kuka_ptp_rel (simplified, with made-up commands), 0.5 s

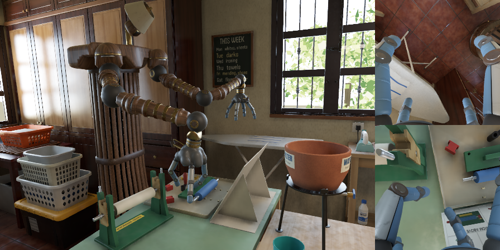R joints 48 77 -99 59 88 -89 -24, 736 -481 156, -24 5 -97, 79 58 -17, 54, tips 0 -36 179, 146 0 157, 0 37 179, -146 0 157. L joints -14 66 75 100 -67 -108 13, 607 564 299, 0 0 -100, 4 -100 0, 195, tips 0 110 179, 110 0 179, 0 -110 179, -110 0 179. Torso joints 521. Base. Camera 1314 -1426 596, -50 85 -17, 86 51 -4

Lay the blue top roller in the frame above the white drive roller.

R: PTP_REL {A1 -7.76, A2 -2.94, A3 -0.98, A4 1.73, A5 -0.95, A6 -0.41, A7 24.79}
R: GRIP(53.7)
